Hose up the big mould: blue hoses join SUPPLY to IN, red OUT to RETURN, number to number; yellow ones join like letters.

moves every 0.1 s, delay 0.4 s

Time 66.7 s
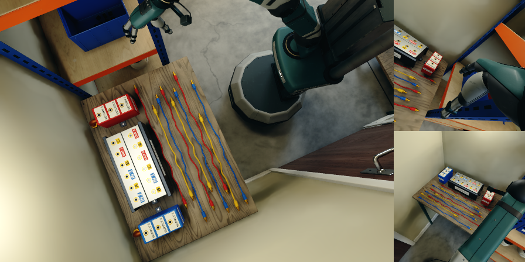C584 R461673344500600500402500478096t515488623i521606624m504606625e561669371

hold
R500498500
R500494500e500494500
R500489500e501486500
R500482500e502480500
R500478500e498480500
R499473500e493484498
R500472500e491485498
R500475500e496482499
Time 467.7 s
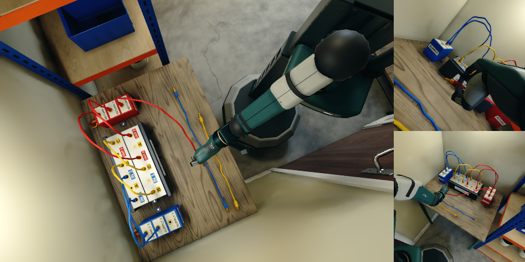C584 R499733252468593484424465445001t518535606i519557607m506545562e569617302

R476491514513495514500t502515491i503486492m500501498
R469493511514495513500t501512492i503488493
R465495509513496513500t501515490i503486491m501500500
R463496508513496513500t501513492i503488493m500500501
R463496507514496513500t501515491i503485492
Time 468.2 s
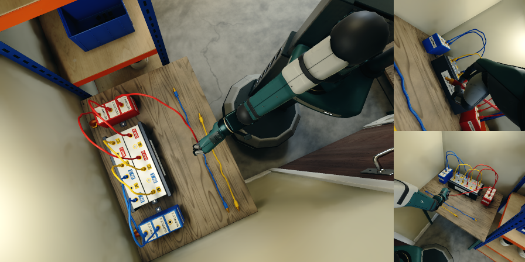C584 R496725264447585498441462429001t519535606i519557608m506545562e575613309

R463495508514497513500t502518488i504483489
R464495508514497512500t502520486i504481487m500499501
R462496507514497512500t502523484i505479485
R459497505514497512500t502520487i504481488
R454499499511498509500t502522484i504479485
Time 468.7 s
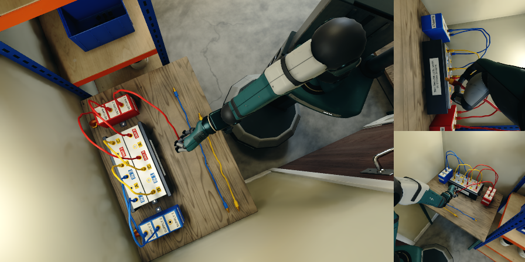C584 R476722269429569513455469416001t519535606i518557608m506546562e568617308

R449500492507499506500t503524482i506477483
R447502486i505477483
R448503482501500501500
R449503480
R450503480
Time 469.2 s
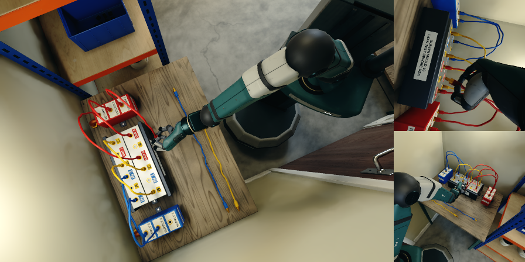C584 R454720270416550523464482409001t519535606i519557608m506545562e557624306

R455505482t502525482i506475481
R461507484
R471509487
R480509491
R490506495
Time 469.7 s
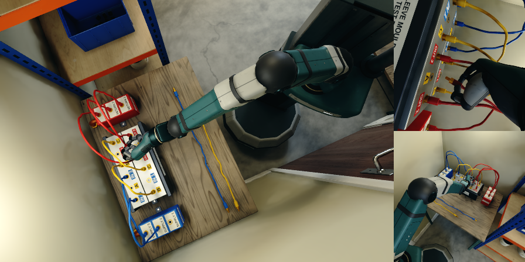C584 R426721262416548525464483408000t520536606i519557608m506545562e543639302

R496503498t502524484i506476483
Rt501520488i505479487m500501498
R500501500500500500500t501516491i504482490
Rt500513493i503486492
Rt501516491i504484490m500500501
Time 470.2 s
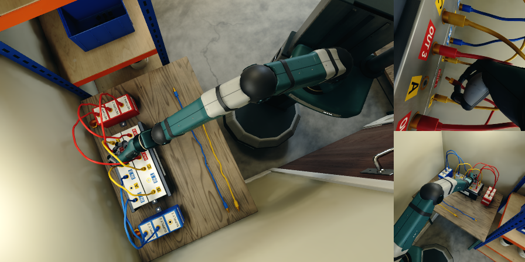C584 R415725257416548524464483408000t519536606i518557608m506545562e536652299

Rt501520488i504481487
R499500501t502522486i505479485
Rt502524484i505477483
Rt502525484
Rt502521487i505480486
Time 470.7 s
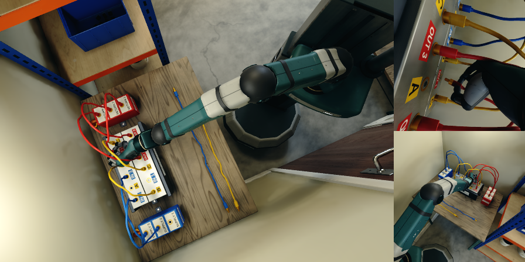C584 R415725257416548524464482408001t519534607i518556608m506546561e536653299

Rt501517490i503483489m500500499
Rt501514493i503486492
hold
Rt501515492m500500501
R500502501500500498500t501515492
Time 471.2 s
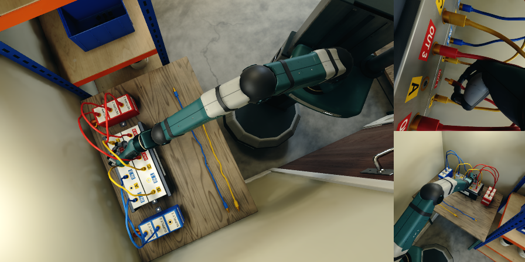C584 R415725257416548524464482408001t518534607i518556608m506546562e536653299

R499505501501501496500
R499506500501501495500
R499506500501501495500
Rt501517490i503484489
Rt502520488i504481487
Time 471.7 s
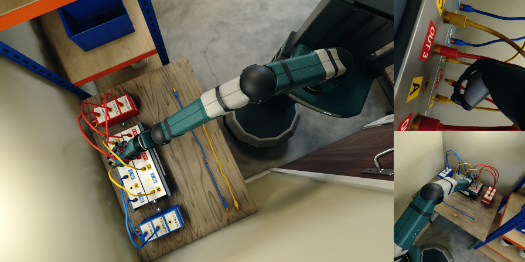C584 R415726257417549525463483409002t518534607i518556609m506546562e536653299

Rt503523486i505479485
Rt503525484i505477483
Rt504528480i506475479
R499502500t503526483i506477482
R498504499t502522486i505479485m500500499
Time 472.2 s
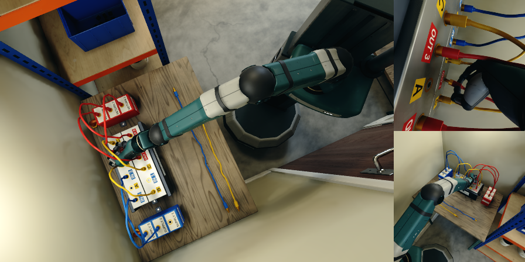C584 R415728257419553525462486409002t518534607i519556608m506546562e536654299

R496505499t502518489i504483488m500500498
R495504499m500500499
R495504499501500500500t502521487i504480486
R494504499t503524485i505478484m500500501
R493504500t504526482i506477482
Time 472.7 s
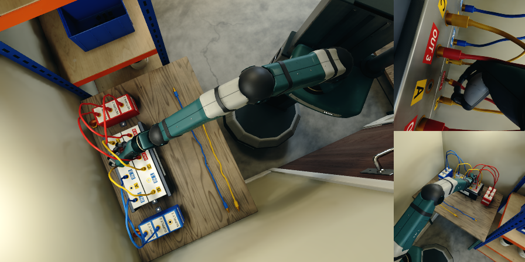C584 R414728256419553525462486409001t518534607i518556609m506546562e535654299

R494504500t505528480i506475479
R497504501m500499501
R501504501
R504505502
R505506502
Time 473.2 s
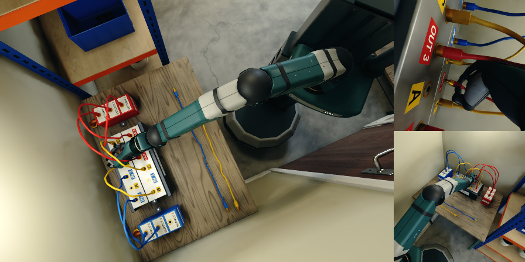C584 R413729255419554525462486408001t516534607i519556608m506546561e534657298

R507507502501500500500
R508509501
R506509501
R504509501
R503508501502500499500
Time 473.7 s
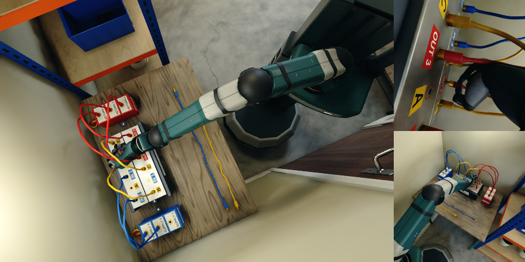C584 R414729255419553524463485408001t514535607i519556608m506545562e535656298

hold
hold
hold
hold
hold
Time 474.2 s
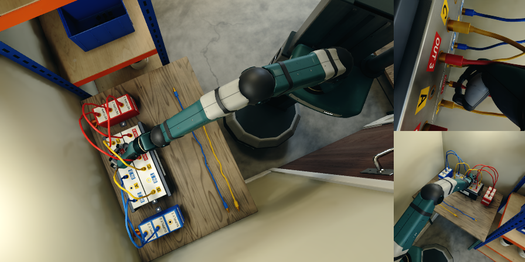C584 R416729255419554524462484409001t515535607i518556609m506545562e535654298

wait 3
R501509499
hold
R503510500
R504511501
R503511501
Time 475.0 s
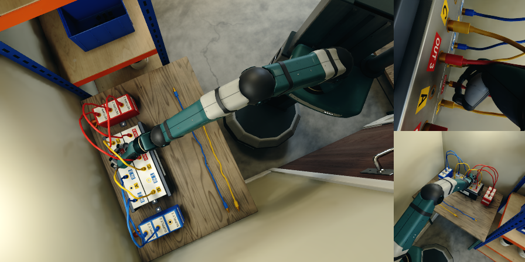C584 R416729255419554524462484409001t515535607i518556609m506545562e536654298

R502511500
hold
hold
hold
hold
